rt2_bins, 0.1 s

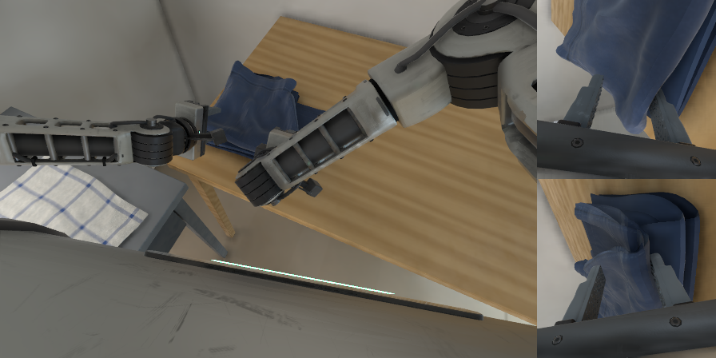R 425 21 65, 79 -15 -59, -58 11 -81, 50. L 463 211 68, 80 -15 -59, -58 10 -81, 50. Base. Head 10 62. Camera 104 11 501, 46 8 -88, 17 -99 0

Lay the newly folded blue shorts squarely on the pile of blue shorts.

0 119 130 128 128 128 128 139 119 130 128 128 128 128 140 128 128 128 128 128
